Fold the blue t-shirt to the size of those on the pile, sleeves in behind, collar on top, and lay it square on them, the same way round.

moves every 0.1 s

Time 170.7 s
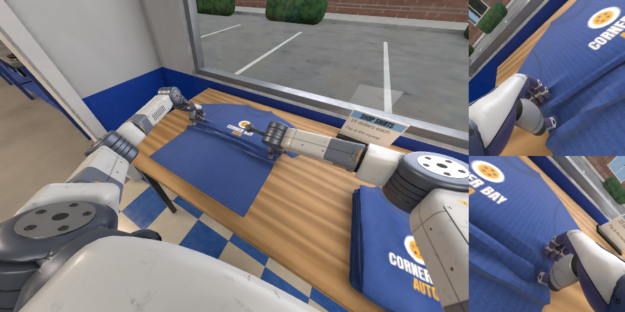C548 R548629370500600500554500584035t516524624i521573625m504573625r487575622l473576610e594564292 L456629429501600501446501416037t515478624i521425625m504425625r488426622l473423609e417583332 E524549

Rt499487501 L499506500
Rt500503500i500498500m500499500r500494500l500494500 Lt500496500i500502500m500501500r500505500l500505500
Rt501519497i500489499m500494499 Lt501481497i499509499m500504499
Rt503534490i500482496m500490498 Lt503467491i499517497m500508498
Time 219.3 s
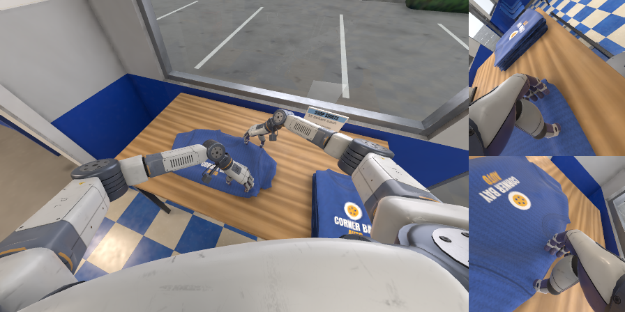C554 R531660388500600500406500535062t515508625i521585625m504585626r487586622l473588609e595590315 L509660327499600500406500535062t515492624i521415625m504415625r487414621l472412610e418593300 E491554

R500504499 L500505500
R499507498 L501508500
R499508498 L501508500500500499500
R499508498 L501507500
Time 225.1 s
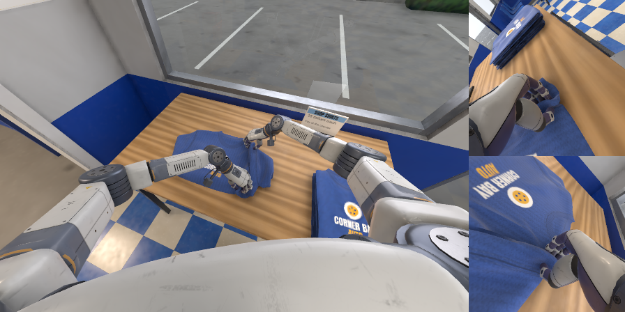C554 R530667387500600500406500535011t517544617i520567623m504573623r487575622l473577610e592594315 L509667328501600500406501535007t518455617i520436623m504429623r487427622l472425609e420597299 E491554

Rt501514496i500488498m500492500r500494500l500494500 Lt500492498i500508498m500508500r500507500l500507500
R502505500t500503500i500491499r500493500l500493500 Lt499504503i500503500r500507500l500507500
Rt499496503i500495500m500498501r500497500l500497500 Lt499509504i500499500m500501501r500502500l500502500
Rt499485505i500502501m500502501r500502500l500502500 Lt498518506i500493502m500496502r500496500l500497500
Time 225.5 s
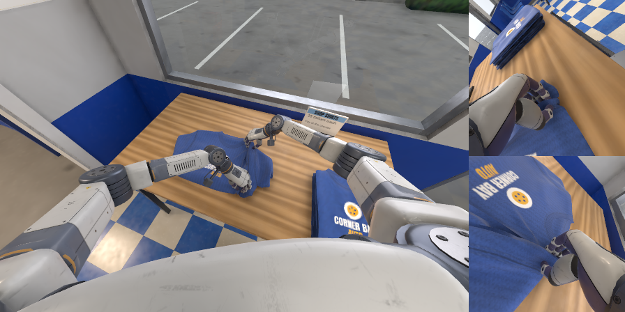C554 R531667388500600500406500535010t516542620i521566624m504568624r487569622l473571610e592594315 L509667328501600500406501535007t517458620i520438623m504434623r487433622l472431610e421597299 E491554

Rt498478505i500507501m500504502r500505500l500505500 Lt498522505i501489502m500493502r500494500l500494500
Rt499480504i500507501m500505502 Lt499520504i501490502r500494500l500495500
Rt499483502i500507501m500505502 Lt499516502i501491501m500493502
Rt499487501i501506501 Lt500512501i500493501m500493503
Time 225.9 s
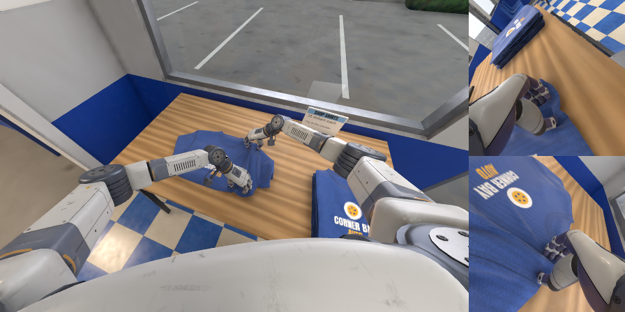C554 R531666388500600500406500535035t515522624i521572625m504572625r487573622l473575610e592594315 L509667328501600501406500535035t514479624i521428625m504429624r487426622l472425610e421596299 E491554

Rt499489501i501505501m500504501 Li500494501
Rt500498500i500502500m500501500r500496500l500496500 Lt501501500i500498500m500496502r500505500l500504500
Rt501514498i500495499m500497499r500494500l500494500 Lt501484498i500506499m500501501r500506500l500505500
Rt502529493i500487497m500493498 Lt503468492i500515497m500505499
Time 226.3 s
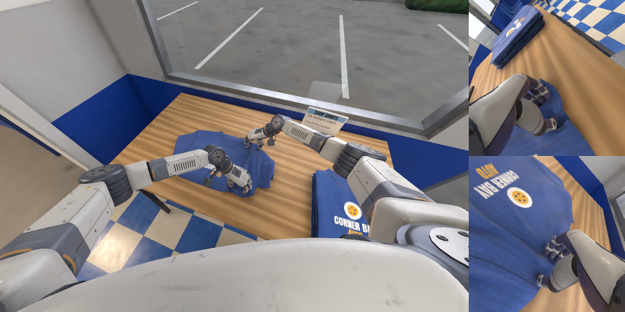C554 R531666388500600500406500535032t515524624i521570625m504571624r487569622l473571610e592594315 L509667328501600501406501535029t515474623i521430625m504430624r487431622l472429610e420596299 E491554

Rt504541485i499480494m500489497 Lt504458484i499521494m500509498
Rt504535484i499481494m500489497r500498500l500498500 Li499518495m500509498r500503500l501503500
R501504499t503519492i499486496m500492499r500496500l500496500 Lt501490496i500509497r500505500l501505500
Rt502509497i500490498m501495500 Lt500499501i500506499m500504501r500505500l500505500
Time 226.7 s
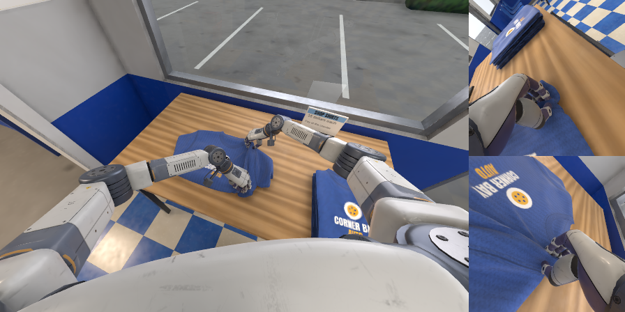C554 R531667387500600500406500535005t516544619i520564624m504565623r487566622l473567610e592594315 L509667328501600500406501535000t517451617i521439623m504436623r487436622l473433610e421597299 E491554

R502505500t501503500i500492499m501496500r500495500l500496500 L499505501t500505503i500503500m500502501r500504500l500504500
R502506500t500499501i500494499m500497500r500495499l500496500 Lt499507504i500502500r500503500l500504500
Rt500497502i500496500m500498501l500496500 Lt499508504i500501500m500501501r500503500
Rt500497502i500497500 Lt499507503i500499501m500500502
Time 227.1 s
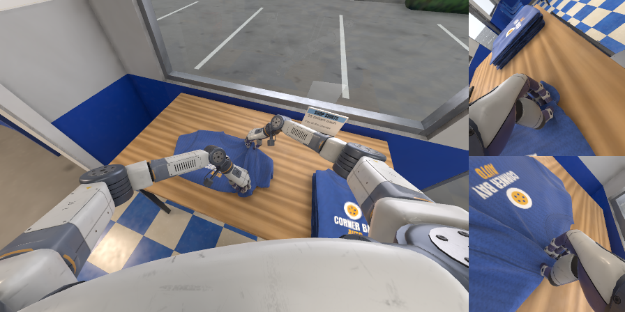C554 R531667388500600500406500535008t516540622i521563625m504563624r487561622l473562610e592594315 L509667328501600500406501535005t516459621i521440624m504437623r487440622l472438610e421597299 E491554

Rt500495502i500499500m500500501r501500500l500501500 L498505501t500507502i500498501m500499502r500499500l500499500
R502507499t500492502i500502501m500502501r500504500l500505500 Lt500510502i500495501m500497502r500495500l500495500
Rt500489502i500504501m500504501r500506500l500507500 Lt499512502i500494501m500496502r500493500l500493500
Rt500490502i500504501 Lt499510502i500494501m500496502
